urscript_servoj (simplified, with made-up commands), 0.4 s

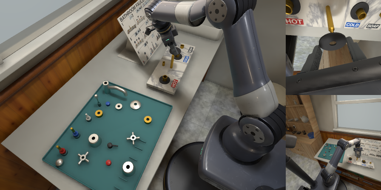R joints 24 49 61 -23 88 -50, 480 -282 176, -41 -24 -88, 51 -86 0, 55. Torso joints 498. Base. Camera 250 404 749, 31 -50 -81, -86 -51 -2
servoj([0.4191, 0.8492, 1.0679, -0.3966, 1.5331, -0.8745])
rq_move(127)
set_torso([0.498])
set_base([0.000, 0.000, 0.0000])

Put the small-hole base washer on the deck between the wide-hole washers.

servoj([0.4204, 0.8608, 1.0728, -0.3996, 1.5172, -0.8620])
rq_move(150)
